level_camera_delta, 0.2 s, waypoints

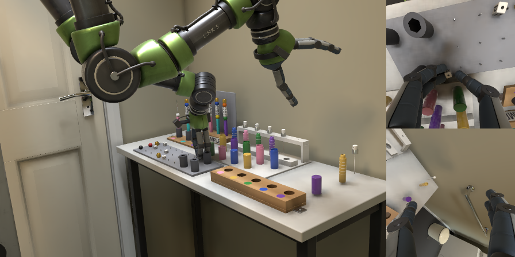R 267 116 926, 77 58 26, 61 -79 -5, 126, tips 0 -75 146, 12 74 147, -12 74 147. L -4 391 1253, 0 100 0, -34 0 94, 16, tips 0 17 145, 12 -16 147, -12 -16 146. Base. Camera 416, -2 24 97, 100 7 0

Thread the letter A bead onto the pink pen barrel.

R500500501i500500500m500500500 L500500500500500500491t500496500i500506500m500504501 B500500500
